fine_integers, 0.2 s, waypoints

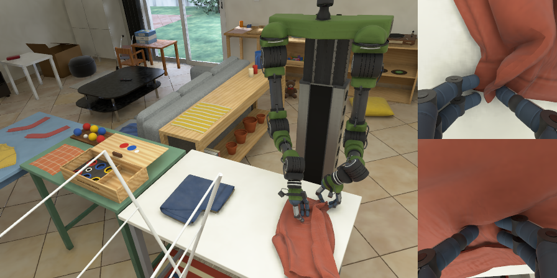R 582 134 803, 0 34 -94, -100 0 0, 19, tips 0 -19 146, 12 17 146, -12 18 147. L 451 202 803, 0 -10 -99, 5 -99 10, 17, tips 0 19 145, 12 -18 146, -12 -14 146. Base. Camera 1602 404 1852, -69 -50 -52, -54 84 -9
58160,13410,80293,-20321,20353,3553,1891,0,-1874,14560,1151,1655,14602,-1152,1798,14680,45118,20158,80268,30362,795,-31,1725,0,1852,14470,1152,-1762,14616,-1151,-1405,14598,0,0,0

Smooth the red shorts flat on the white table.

58155,13370,80151,-20321,20340,3541,1839,0,-1901,14568,1152,1480,14543,-1152,1756,14692,45038,20710,80793,30377,809,-28,4987,0,3352,14470,1152,-3162,14616,-1151,-3205,14598,-2,-15,1
